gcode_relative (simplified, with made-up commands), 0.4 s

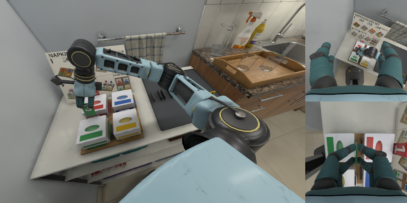R 506 -24 167, 15 34 -93, 91 -41 0, 0, tips 19 -6 131, 19 8 131, -19 7 131, -19 -8 131. L 445 31 610, 64 -7 -77, -4 -100 6, 112, tips 19 66 131, 19 -66 131, -19 -66 131, -19 66 131. Base. Head -41 49. Camera 112 -52 505, 49 -44 -75, -66 -75 0

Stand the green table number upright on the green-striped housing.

T1 G91 G1 X-0.8 Y0.8 Z-7.6 A-0.9 B-2.0 C1.7 S0.0
